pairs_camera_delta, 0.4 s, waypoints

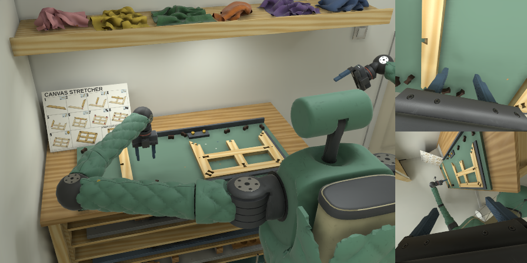R 647 -190 1776, -85 52 12, 50 71 49, 110. L -232 113 1773, 0 84 54, 97 -14 21, 59. Base. Camera 1168, 0 -84 -55

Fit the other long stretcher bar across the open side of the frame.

R: position x=-1 y=+0 z=+0 rotation rx=+0.0 ry=+0.0 rz=-0.1 | L: position x=-94 y=+17 z=-5 rotation rx=+0.1 ry=-0.2 rz=+0.2 | base forward=+0 left=+0 turn_left=+0.0
